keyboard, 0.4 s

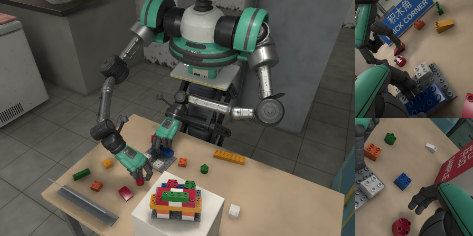R -143 760 617, 1 100 0, 93 0 -37, 45, tips 15 17 125, 24 77 125, 6 76 125, -10 41 66, -22 39 60. L -64 771 765, -4 100 -6, 59 7 80, 27, tips 16 -26 124, 23 -68 125, 6 -67 125, -10 -41 57, -22 -41 51. Base. Camera 812, 0 63 78, 100 0 0

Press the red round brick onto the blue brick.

L> a3 f1 s4 i7 l5 x15 ring 0 -1 -1
